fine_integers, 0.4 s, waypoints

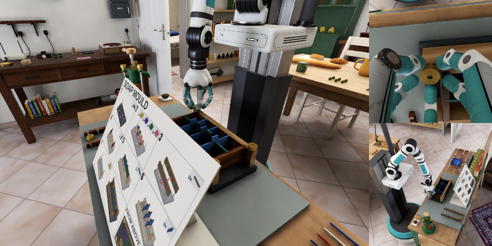R 396 109 113, 0 0 -100, 86 51 0, 33, tips 0 -25 147, 24 -7 146, 15 20 146, -14 20 147, -23 -8 146. Base. Camera 782 674 441, -43 -74 -52, -86 50 0
39637,10887,11285,15581,27268,9,3334,0,-2450,14652,2363,-747,14627,1470,1983,14641,-1434,2026,14656,-2335,-770,14637,0,0,0

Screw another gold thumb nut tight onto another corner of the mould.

39636,10839,11220,3068,31275,-12,3369,0,-2428,14611,2291,-762,14616,1480,2013,14645,-1428,1976,14591,-2325,-759,14640,15,10,-4
